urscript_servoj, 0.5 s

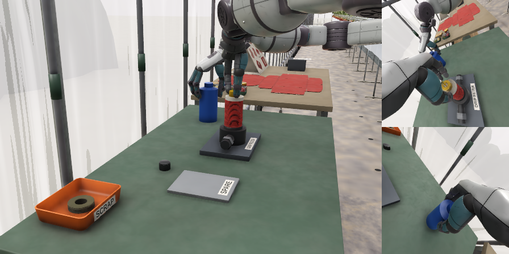R joints 110 43 -77 83 74 -57 11, 908 -189 871, 0 0 -100, 87 50 0, 63, tips 21 15 153, 30 98 154, 6 100 154. L joints 135 42 -105 98 110 -47 -19, 762 56 946, -1 0 -100, -36 93 1, 49, tips 22 -23 153, 34 -92 155, 8 -92 154. Torso joints 351. Base. Camera 556 1124 1171, 29 -91 -31, -95 -31 1
servoj([1.9153, 0.7512, -1.3427, 1.4497, 1.2853, -0.9889, 0.1864]) # right
rq_move(120) # right
set_thumb([0.021, 0.015, 0.153]) # right
set_index([0.030, 0.098, 0.154]) # right
set_middle([0.006, 0.100, 0.154]) # right
servoj([2.3552, 0.7353, -1.8327, 1.7189, 1.9145, -0.8181, -0.3368]) # left
rq_move(150) # left
set_thumb([0.022, -0.023, 0.153]) # left
set_index([0.034, -0.092, 0.155]) # left
set_middle([0.008, -0.092, 0.154]) # left
set_torso([0.351])
set_base([0.000, 0.000, 0.0000])

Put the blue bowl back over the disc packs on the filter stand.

rq_move(152) # right
set_thumb([0.023, 0.044, 0.148]) # right
set_index([0.029, 0.079, 0.151]) # right
set_middle([0.006, 0.088, 0.152]) # right
servoj([2.4214, 0.7385, -1.8054, 1.7071, 1.9653, -0.8845, -0.3286]) # left
rq_move(151) # left
set_thumb([0.021, -0.024, 0.153]) # left
set_base([0.000, 0.000, -0.0001])
